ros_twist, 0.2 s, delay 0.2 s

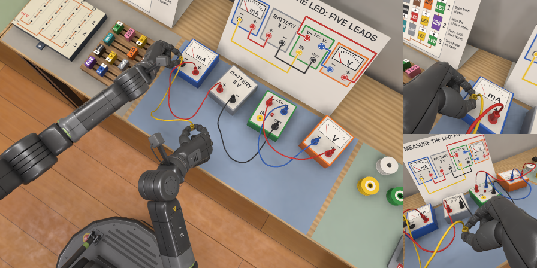R 588 -60 953, 50 50 -71, 71 -70 0, 0, tips 15 37 124, 16 57 125, 7 45 63, -10 43 56, -22 42 51. L 768 108 893, 51 -45 -74, -68 -73 -3, 0, tips 11 -37 124, 17 -56 125, 7 -45 63, -10 -43 56, -22 -41 51. Base. Camera 382 -233 1873, 22 15 -96, 54 -84 -1

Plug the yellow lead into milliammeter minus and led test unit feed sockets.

right_twist: {linear: {x: 0.000, y: 0.000, z: 0.000}, angular: {x: 0.00, y: 0.00, z: 0.00}}
right_gripper: {position: 0.000}
right_thumb: {thumb_x: 0.000, thumb_y: 0.000, thumb_z: 0.000}
right_index: {index_x: 0.000, index_y: 0.000, index_z: 0.000}
right_middle: {middle_x: 0.000, middle_y: 0.000, middle_z: 0.000}
right_ring: {ring_x: 0.000, ring_y: 0.000, ring_z: 0.000}
right_little: {little_x: 0.000, little_y: 0.000, little_z: 0.000}
left_twist: {linear: {x: 0.000, y: -0.009, z: 0.022}, angular: {x: 0.00, y: 0.00, z: 0.00}}
left_gripper: {position: 0.000}
left_thumb: {thumb_x: 0.000, thumb_y: 0.000, thumb_z: 0.000}
left_index: {index_x: 0.000, index_y: 0.000, index_z: 0.000}
left_middle: {middle_x: 0.000, middle_y: 0.000, middle_z: 0.000}
left_ring: {ring_x: 0.000, ring_y: 0.000, ring_z: 0.000}
left_little: {little_x: 0.000, little_y: 0.000, little_z: 0.000}
cmd_vel: {linear: {x: 0.000, y: 0.000}, angular: {z: 0.00}}
